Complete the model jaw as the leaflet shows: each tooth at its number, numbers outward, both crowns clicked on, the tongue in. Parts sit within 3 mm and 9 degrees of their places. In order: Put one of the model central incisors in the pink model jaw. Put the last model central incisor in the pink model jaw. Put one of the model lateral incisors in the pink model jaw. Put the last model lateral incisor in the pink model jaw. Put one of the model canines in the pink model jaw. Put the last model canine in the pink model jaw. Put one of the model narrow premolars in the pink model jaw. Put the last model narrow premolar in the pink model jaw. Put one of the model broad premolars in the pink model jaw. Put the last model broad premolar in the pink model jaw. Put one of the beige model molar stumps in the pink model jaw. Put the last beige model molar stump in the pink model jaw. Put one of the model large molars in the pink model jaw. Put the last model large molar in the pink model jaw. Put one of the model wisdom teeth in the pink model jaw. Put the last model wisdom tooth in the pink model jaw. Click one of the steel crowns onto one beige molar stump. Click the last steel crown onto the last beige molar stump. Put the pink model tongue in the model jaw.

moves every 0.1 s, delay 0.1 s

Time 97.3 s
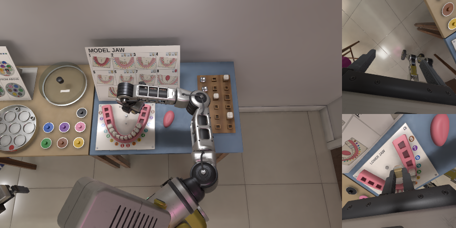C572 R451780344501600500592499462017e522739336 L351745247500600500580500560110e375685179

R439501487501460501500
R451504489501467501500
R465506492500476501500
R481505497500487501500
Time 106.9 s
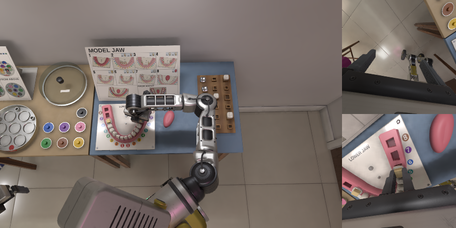C572 R461793338500600500595499470017e533743335 L351745247500600500580500560110e375685179

R500511500
R500506500
R500502500
hold
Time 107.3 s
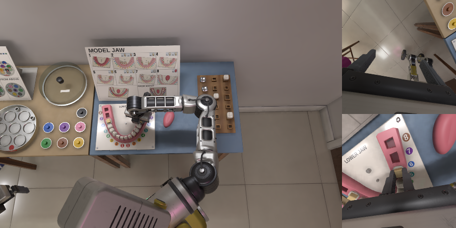C572 R461797337500600500595500470017e533745335 L351745247500600500580500560110e375685179

hold
R500500500500500500510
R500500500500500500507
hold
hold
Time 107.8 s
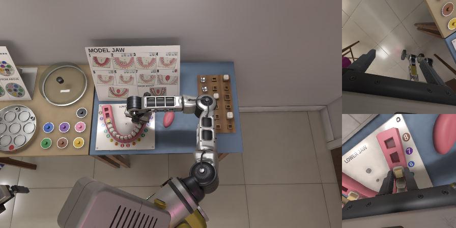C572 R461797337500600500595500470024e533745335 L351745247500600500580500560110e375685179

R500496500
R500488500
R503480500
R509477500
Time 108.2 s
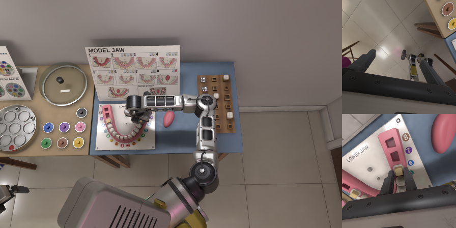C572 R461793337500600500595500470024e533744335 L351745247500600500580500560110e375685179

R522482498500498500521
R540492497500495500500
R554499495500494500500
R561500494500493500500
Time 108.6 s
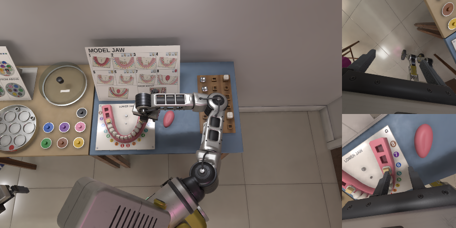C572 R474787336500600500597500474045e543740334 L351745247500600500580500560110e375685179

R563500494500493500500
R564500494499493500500
R565500494499493499500
R565500494500493499500
